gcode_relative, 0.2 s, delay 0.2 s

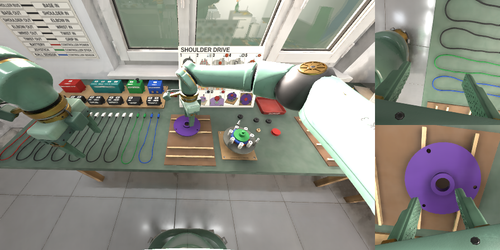R 592 -7 68, -2 -1 -100, 95 31 -2, 52. L 410 298 172, 0 0 -100, 100 -9 0, 77. Base. Head 0 51. Camera 212 0 495, 63 0 -78, 0 -100 0

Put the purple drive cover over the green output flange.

T1 G91 G1 X0.1 Y0.9 Z0.5
